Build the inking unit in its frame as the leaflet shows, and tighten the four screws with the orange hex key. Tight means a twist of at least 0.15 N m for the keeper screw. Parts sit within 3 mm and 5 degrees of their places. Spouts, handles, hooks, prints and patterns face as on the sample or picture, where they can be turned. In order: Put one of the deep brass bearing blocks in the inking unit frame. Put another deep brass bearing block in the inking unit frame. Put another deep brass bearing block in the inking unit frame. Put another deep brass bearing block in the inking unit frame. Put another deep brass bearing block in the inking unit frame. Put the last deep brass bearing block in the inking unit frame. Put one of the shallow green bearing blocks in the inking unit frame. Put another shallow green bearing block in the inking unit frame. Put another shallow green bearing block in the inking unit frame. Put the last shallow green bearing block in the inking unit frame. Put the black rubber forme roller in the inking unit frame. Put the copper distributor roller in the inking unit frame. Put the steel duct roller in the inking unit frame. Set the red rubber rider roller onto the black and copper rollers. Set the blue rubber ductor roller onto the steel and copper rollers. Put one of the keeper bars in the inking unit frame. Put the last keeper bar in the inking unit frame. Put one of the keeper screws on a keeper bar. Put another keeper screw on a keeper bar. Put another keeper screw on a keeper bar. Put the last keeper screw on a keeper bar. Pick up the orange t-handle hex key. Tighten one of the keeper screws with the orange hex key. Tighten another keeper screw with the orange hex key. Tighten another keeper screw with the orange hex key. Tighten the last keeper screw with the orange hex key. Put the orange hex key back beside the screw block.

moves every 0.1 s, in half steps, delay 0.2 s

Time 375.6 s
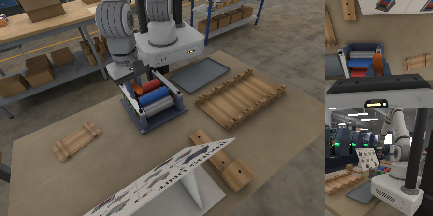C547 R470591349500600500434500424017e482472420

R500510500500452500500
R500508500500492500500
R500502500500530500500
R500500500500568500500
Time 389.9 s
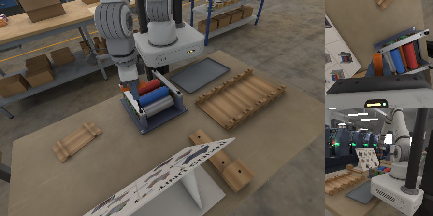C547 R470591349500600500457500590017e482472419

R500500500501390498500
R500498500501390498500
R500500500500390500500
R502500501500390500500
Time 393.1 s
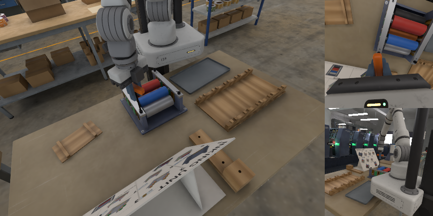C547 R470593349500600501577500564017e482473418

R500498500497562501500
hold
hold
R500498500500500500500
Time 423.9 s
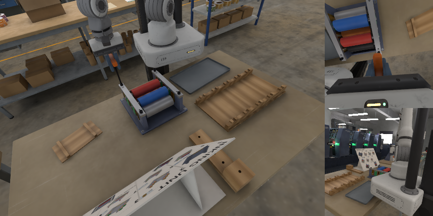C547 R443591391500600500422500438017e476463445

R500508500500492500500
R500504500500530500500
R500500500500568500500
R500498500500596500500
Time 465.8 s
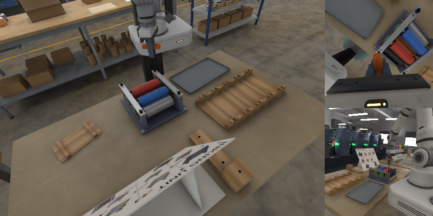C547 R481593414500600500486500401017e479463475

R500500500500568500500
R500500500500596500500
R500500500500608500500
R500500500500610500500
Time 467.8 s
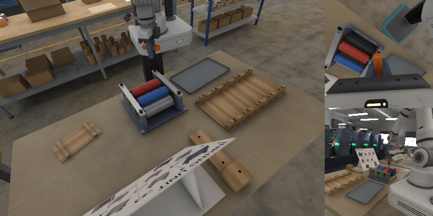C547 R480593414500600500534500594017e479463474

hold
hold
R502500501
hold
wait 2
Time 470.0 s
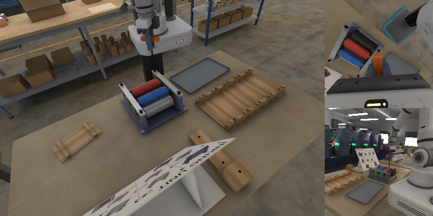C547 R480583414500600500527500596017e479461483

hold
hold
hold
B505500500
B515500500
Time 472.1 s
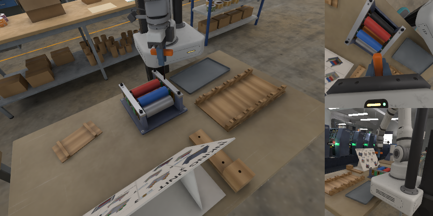C547 R493582381500600500525500597017e491461449

R553500415500446500500
R557500408498442499500
R558498406498442499500
R559498409498444499500
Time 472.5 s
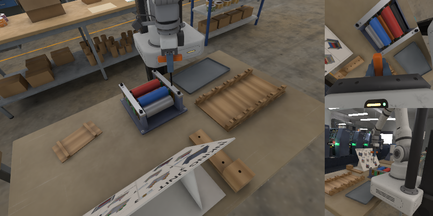C547 R503582365500600501487499599017e495465435

R559500409498444499500
R557500408501444498500
R557500408501444498500
R559500409498442499500
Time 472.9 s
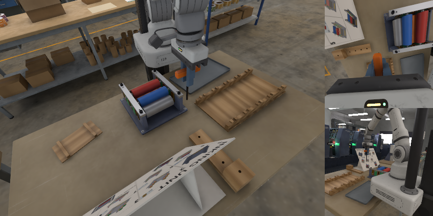C547 R516582345500600500446500584017e501473419

R559498409498442499500
R557498408500444500500
R557500408500444500500
R557506408498442499500
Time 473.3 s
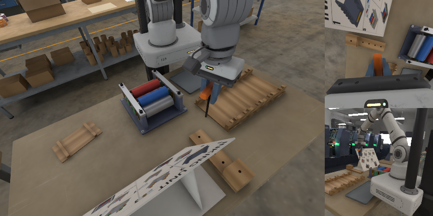C547 R529582324500600500416500554017e508484404

R557514412498442499500
R551534418498444499500
R544554428499444497500
R529562452499444497500
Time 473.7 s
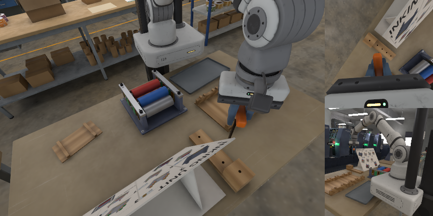C547 R541584305500600501401499513017e515503389

R515558476498444499500
R504538493498442499500
R501520498500446500500
R500510500500462500500
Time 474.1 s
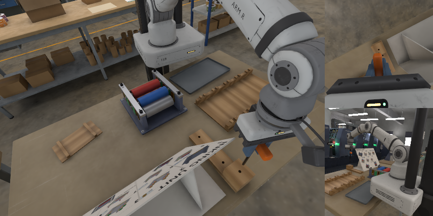C547 R547597296500600500404500470017e518516382

R500504500500478500500
R499500502500490500500
hold
hold
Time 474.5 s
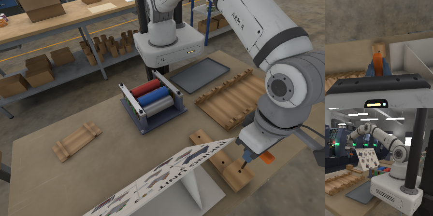C547 R547599296500600500415500447017e518516381

hold
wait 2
R498496499
hold
hold
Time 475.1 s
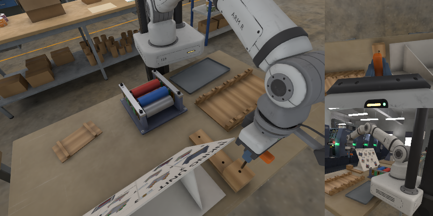C547 R547599296500600500415500447017e518516381

hold
R499502502
R499506502
R500508500
R500510500
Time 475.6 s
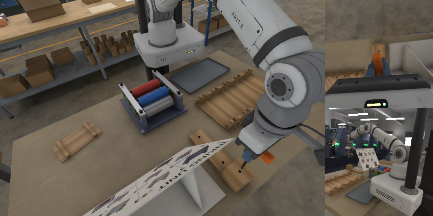C547 R546599296500600500415500447017e518516381

R502510501
R502510501
R500508500
R500510500
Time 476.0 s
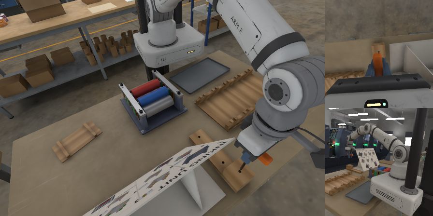C547 R547602296500600500415500447017e519517381

R499510502
R499510502
R500510500
R500510500
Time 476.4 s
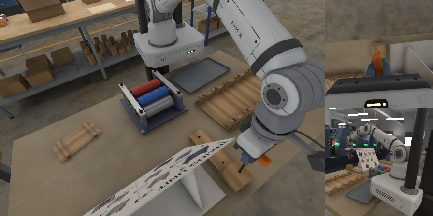C547 R547604296500600500415500447017e519518381

R500506500
hold
hold
R500512500
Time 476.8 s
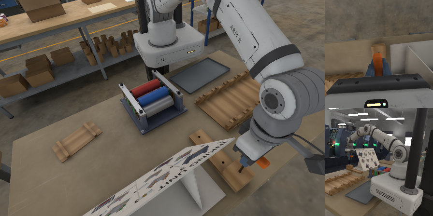C547 R547606296500600500415500447017e519519380

R500526500
R500536500
R499536502
R499532502
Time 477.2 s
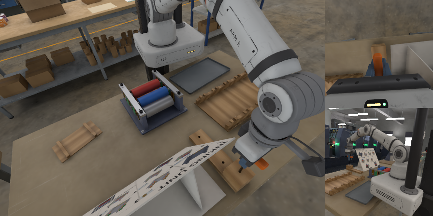C547 R547610296500600500415500447017e519521379

R500526500
R500518500
R500512500500500500515
hold
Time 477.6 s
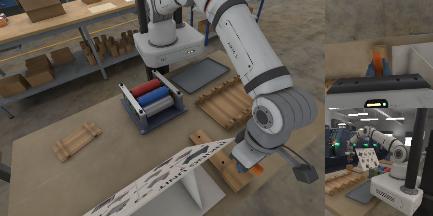C547 R547616296500600500415500447017e519524378

hold
hold
hold
hold
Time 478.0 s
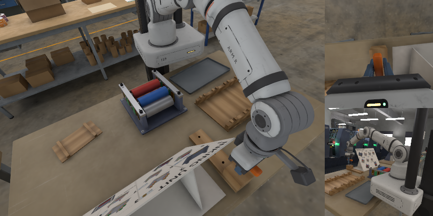C547 R547618296500600500415500447032e519524378

R499496502
R499480502
R500460500500500500528
R500434500
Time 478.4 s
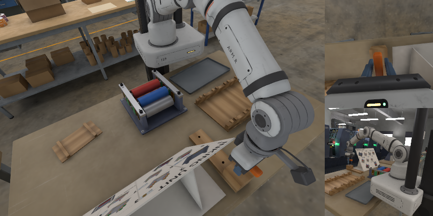C547 R546617296500600500415500447032e519523379

R500416500
R499416502
R499430502
R500452500
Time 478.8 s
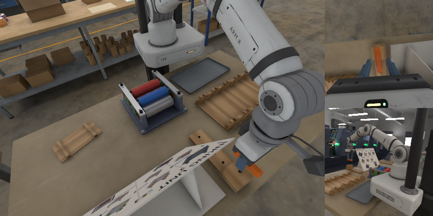C547 R547602296500600500415500447053e518517381

R500472500
R500488500
hold
hold
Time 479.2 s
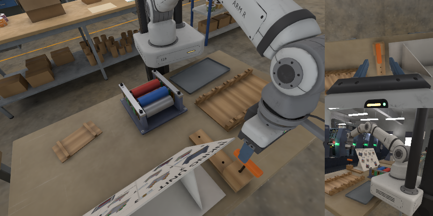C547 R547593296500600500415500447060e518514382

hold
hold
hold
hold
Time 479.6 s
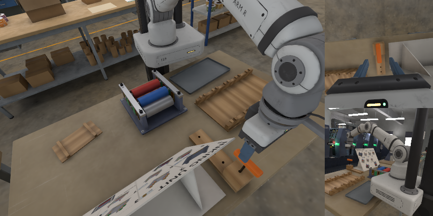C547 R547593296500600500415500447060e518514382

hold
hold
hold
hold
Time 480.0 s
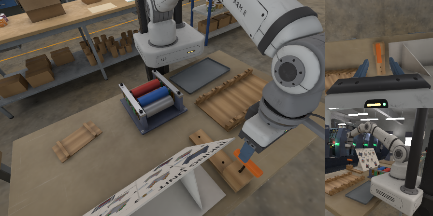C547 R547593296500600500415500447060e518514382

done
